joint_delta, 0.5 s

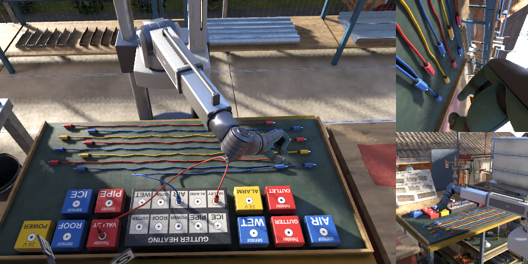R joints -20 95 204 59 -94 -154, 648 409 112, 31 72 -61, -93 36 -5, 7, tips 15 29 121, 15 66 123, 7 36 87, -9 32 78, -18 33 70. Torso joints 575. Base. Camera 1146 102 849, -64 4 -77, 6 100 0

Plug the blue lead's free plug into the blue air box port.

R494473500505488458501t500499500i500500500m500500500r500500500l500500501 B500500500
